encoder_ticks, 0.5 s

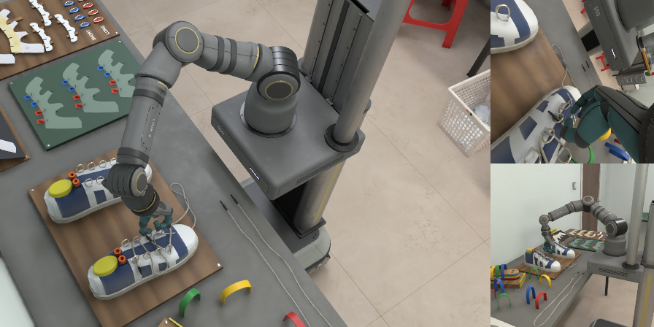R joints 31 61 66 89 142 -74 32, 475 132 913, 35 24 -90, -93 -1 -36, 4, tips 15 27 90, 15 52 92, 6 36 63. Torso joints 577. Base. Camera 720 670 2103, -37 -41 -83, -82 56 9
2398,2737,2796,3055,3669,1201,2409,4,15,27,90,15,52,92,6,36,63,577,0,0,2048

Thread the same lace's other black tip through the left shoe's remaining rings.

2560,2904,2882,3036,3700,1189,2127,5,15,28,90,15,52,92,6,37,62,576,0,0,2048
